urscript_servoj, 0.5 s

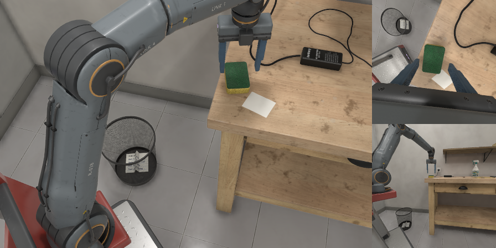R joints -10 18 88 0 74 -47, 694 102 869, -1 0 -100, 84 -55 0, 86. Torso joints 353. Camera 195 -407 1660, 28 47 -84, 82 -57 -4
servoj([-0.1772, 0.3132, 1.5392, -0.0031, 1.2961, -0.8134])
rq_move(84)
set_torso([0.353])

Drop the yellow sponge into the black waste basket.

servoj([-0.1845, 0.3323, 1.6115, -0.0033, 1.2055, -0.8058])
